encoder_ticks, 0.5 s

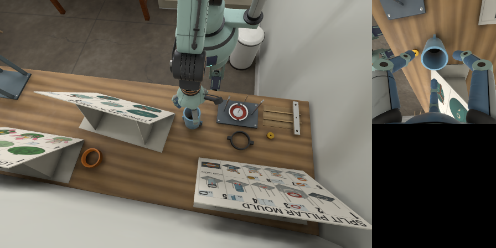R joints 0 16 117 0 39 38, 407 -2 143, 0 0 -100, 78 -63 0, 86, tips 0 -51 147, 44 26 147, -44 25 147. Torso joints 281. Base. Camera 673 51 731, -32 -11 -94, -16 99 -6
2051,2225,3384,2049,2497,2486,86,0,-51,147,44,26,147,-44,25,147,281,0,0,2048

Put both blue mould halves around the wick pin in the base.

2052,2241,3387,2049,2478,2502,92,0,-53,147,47,27,147,-47,27,147,281,0,0,2048
